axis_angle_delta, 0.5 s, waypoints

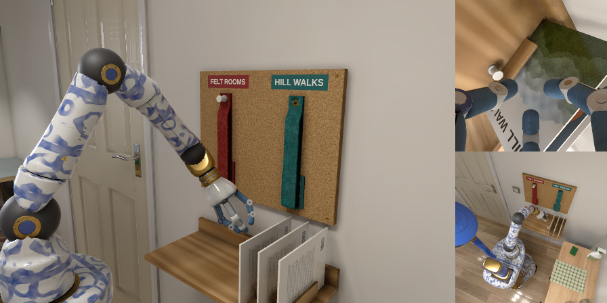R 521 -202 156, 25 -54 -81, 13 -81 58, 30, tips 0 -24 147, 20 11 146, -20 11 147. Base. Camera -174 -738 554, 74 64 -21, 65 -76 0

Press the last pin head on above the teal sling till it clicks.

position: -2.6 -3.3 -8.6; rotation: 0.62 0.40 -0.67 21.9; gripper: 3.1; thumb: 0.0 0.0 0.0; index: 0.0 0.0 0.0; middle: 0.0 0.0 0.0
base: 0.0 0.0 0.0
